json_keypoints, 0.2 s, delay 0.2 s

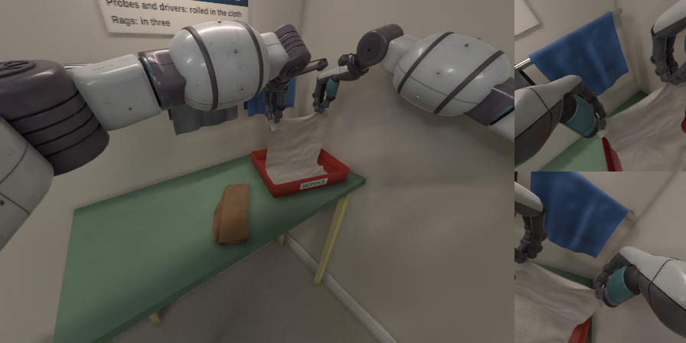R 897 -469 245, 18 5 -98, 98 4 18, 0, tips 22 53 151, 30 67 153, 6 66 153. L 887 -283 232, 18 -12 -98, -98 -4 -18, 0, tips 22 -49 151, 30 -68 153, 6 -68 153. Base. Head -17 33. Camera 266 -26 437, 80 -25 -54, -29 -96 0
{"right": {"points": [875.9, -475.6, 363.4, 887.2, -469.5, 243.7, 906.9, -468.7, 247.3], "thumb": [21.7, 52.9, 151.2], "index": [30.0, 66.7, 153.1], "middle": [5.7, 65.9, 153.1]}, "left": {"points": [865.3, -269.0, 349.6, 877.6, -283.6, 230.7, 897.3, -282.8, 234.3], "thumb": [22.3, -48.8, 151.4], "index": [29.6, -67.5, 153.3], "middle": [5.9, -68.2, 152.9]}, "base": [0.0, 0.0, 0.000], "head": [-0.297, 0.576]}

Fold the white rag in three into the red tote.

{"right": {"points": [869.7, -475.1, 360.6, 881.1, -469.0, 240.9, 900.7, -468.2, 244.4], "thumb": [23.0, 57.7, 150.0], "index": [29.7, 62.3, 151.4], "middle": [5.9, 64.4, 152.3]}, "left": {"points": [859.0, -268.9, 347.8, 871.3, -283.5, 228.9, 891.0, -282.7, 232.5], "thumb": [22.6, -54.6, 149.5], "index": [29.3, -63.6, 152.2], "middle": [6.0, -67.7, 152.4]}, "base": [-0.1, 0.0, 0.000]}
